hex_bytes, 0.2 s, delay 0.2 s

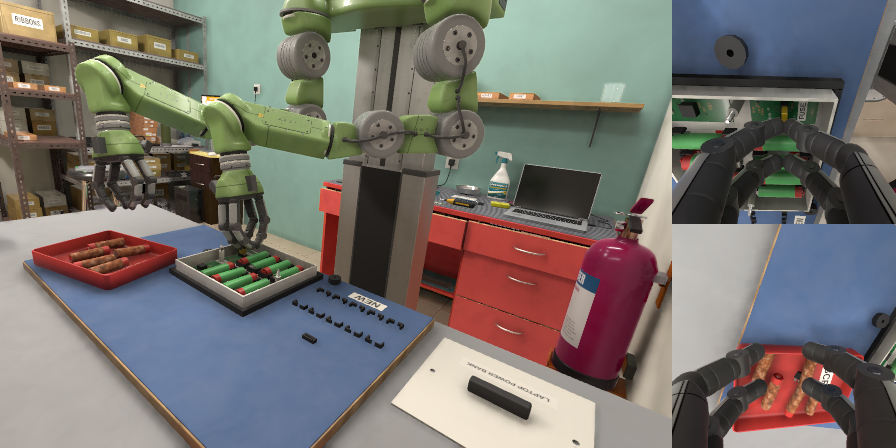R -427 202 715, 18 97 -13, 96 -21 -20, 32, tips 19 -24 146, 18 24 147, -18 24 146, -18 -24 146. L -162 254 676, 21 97 -15, 60 0 80, 0, tips 18 6 147, 18 -7 148, -18 -8 147, -18 6 147. Base. Camera 314, 2 28 96, 100 -9 0

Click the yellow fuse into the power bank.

800800800800800800BF6800800800800800800800800800800800800803804814800800800FFF8007E97F980081E7F48008237F68007DE7EF800800800
